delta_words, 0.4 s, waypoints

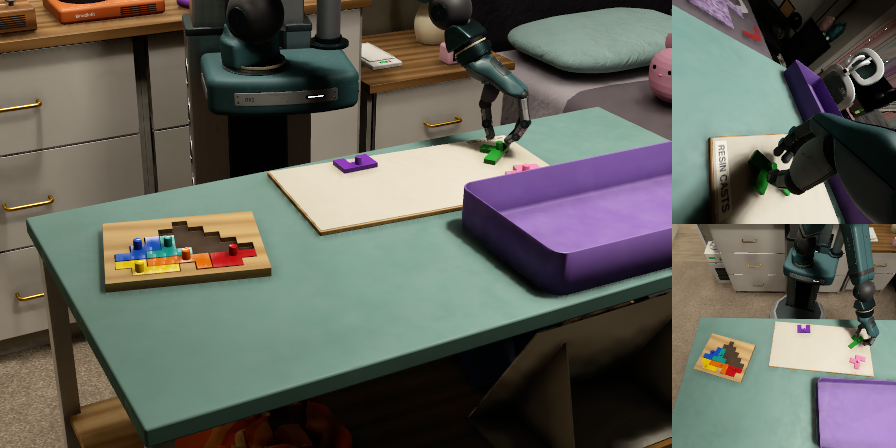R 301 666 1673, -5 99 -11, 89 0 -46, 20, tips 15 29 124, 24 64 125, 6 65 125. Camera 712, 1 45 89, 100 -1 0

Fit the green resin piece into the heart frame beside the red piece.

R down 11 cw 1 close 11t500506500i500496500m500495500
